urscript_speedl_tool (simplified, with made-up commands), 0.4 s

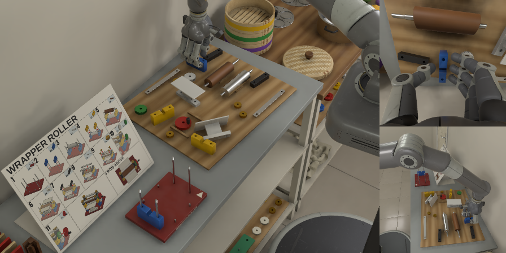R 11 1331 1669, 0 100 0, -62 0 -78, 33, tips 0 -29 176, 30 27 178, 0 27 178, -30 27 178. Base. Camera 1397, -1 71 70, 100 2 0

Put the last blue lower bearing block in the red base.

speedl(in_tool([0.001, -0.001, 0.045, 0.00, 0.00, 0.00]), a=5)
rq_move(199)
set_thumb([0.000, 0.000, 0.000])
set_index([0.000, 0.000, 0.000])
set_middle([0.000, 0.000, 0.000])
set_ring([0.000, 0.000, 0.000])
set_base([0.000, 0.000, 0.000])
